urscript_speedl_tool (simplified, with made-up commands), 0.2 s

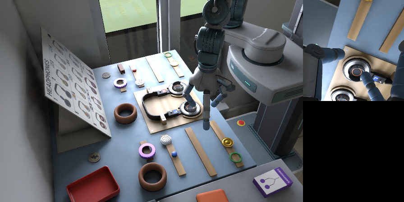R 149 697 691, 0 100 1, -100 0 7, 52, tips 0 -36 157, 124 0 138, 0 35 157, -124 0 138. Camera 768, -4 70 71, 100 5 0

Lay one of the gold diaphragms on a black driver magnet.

speedl(in_tool([0.198, -0.120, -0.001, -0.01, 0.00, -0.12]), a=5)
rq_move(172)
set_thumb([0.000, 0.000, 0.000])
set_index([0.000, 0.000, 0.000])
set_middle([0.000, 0.000, 0.000])
set_ring([0.000, 0.000, 0.000])
